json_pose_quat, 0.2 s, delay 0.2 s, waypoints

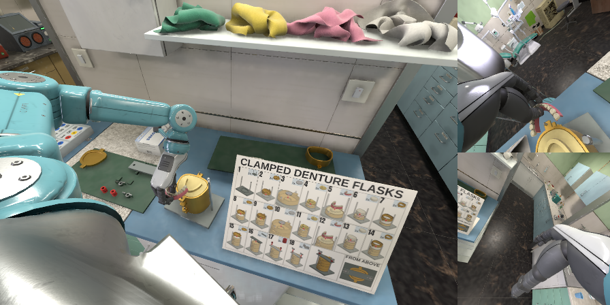R 251 -468 548, 0 0 -100, 100 1 0, 96, tips 15 -12 123, 21 106 124, 4 106 125. L 225 388 162, 0 1 -100, 93 37 0, 7, tips 15 -34 124, 24 -55 126, 7 -56 125. Base. Head 40 44. Camera 85 53 640, 55 46 -70, 64 -77 0
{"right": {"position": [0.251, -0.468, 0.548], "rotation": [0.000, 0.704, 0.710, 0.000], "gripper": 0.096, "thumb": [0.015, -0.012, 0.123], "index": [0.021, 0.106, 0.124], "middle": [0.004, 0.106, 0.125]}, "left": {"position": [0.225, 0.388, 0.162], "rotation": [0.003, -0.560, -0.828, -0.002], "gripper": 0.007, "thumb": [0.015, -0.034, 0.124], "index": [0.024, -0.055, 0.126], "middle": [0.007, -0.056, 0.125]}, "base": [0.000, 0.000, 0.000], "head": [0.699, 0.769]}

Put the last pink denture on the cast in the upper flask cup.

{"right": {"position": [0.252, -0.468, 0.548], "rotation": [0.000, 0.707, 0.707, 0.000]}, "left": {"position": [0.264, 0.384, 0.160], "rotation": [0.004, -0.603, -0.797, 0.002], "gripper": 0.000, "thumb": [0.016, -0.043, 0.122], "index": [0.023, -0.049, 0.124], "middle": [0.006, -0.053, 0.123]}, "base": [0.000, 0.000, -0.001]}
